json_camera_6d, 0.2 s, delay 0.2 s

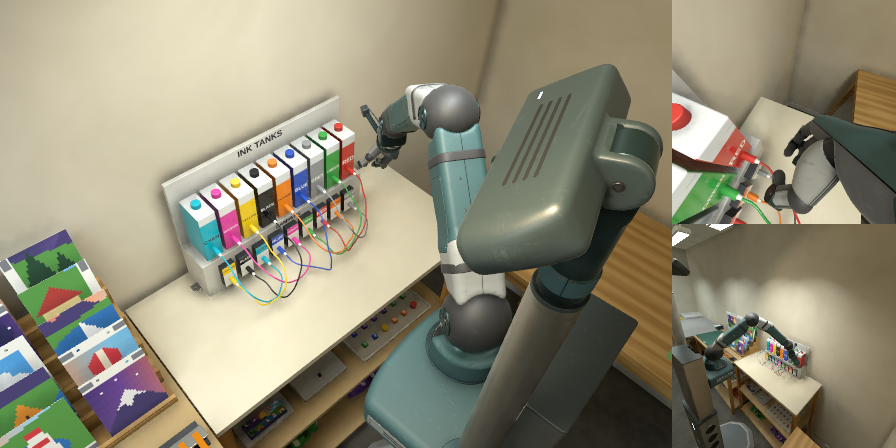R 85 -154 1482, -60 51 62, 68 -9 73, 14, tips 17 27 106, 17 67 108, 7 44 74. Base. Camera 1197, 1 -68 -74
{"arm": {"position": [0.085, -0.154, 1.482], "rotation": [-0.425, -0.857, 0.290, 0.677, -0.088, 0.731], "gripper": 0.014, "thumb": [0.017, 0.027, 0.106], "index": [0.017, 0.067, 0.108], "middle": [0.007, 0.044, 0.074]}, "base": [0.000, 0.000, 0.000]}

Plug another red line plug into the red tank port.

{"arm": {"position": [0.099, -0.159, 1.442], "rotation": [-0.411, -0.861, 0.299, 0.686, -0.077, 0.723], "gripper": 0.014, "thumb": [0.017, 0.026, 0.106], "index": [0.017, 0.067, 0.107], "middle": [0.007, 0.044, 0.074]}, "base": [0.000, 0.000, 0.001]}
